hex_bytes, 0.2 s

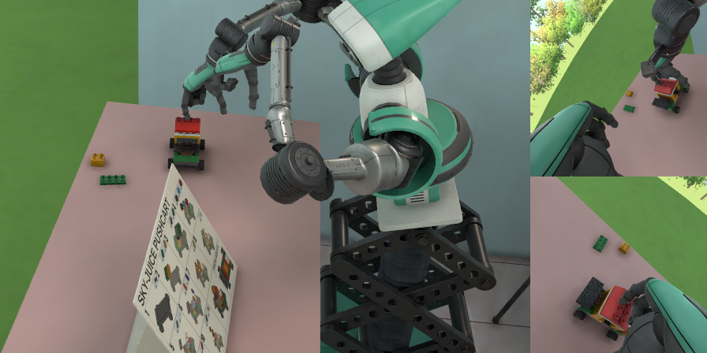R -63 1098 1867, 24 97 1, -97 24 -3, 53, tips 15 1 125, 15 93 125, 6 43 74, -10 41 65, -22 40 58. L 7 926 1649, 1 100 -1, 88 -1 -48, 53, tips 15 0 125, 15 -93 126, 6 -44 74, -10 -40 66, -22 -39 59. Base. Camera 1251, 5 57 82, 100 -8 0

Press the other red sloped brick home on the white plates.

8017F7875819804807731800800800800800800800800800800800800800800800800800800800800800713800800800800800800800800800800800800800800800800800800
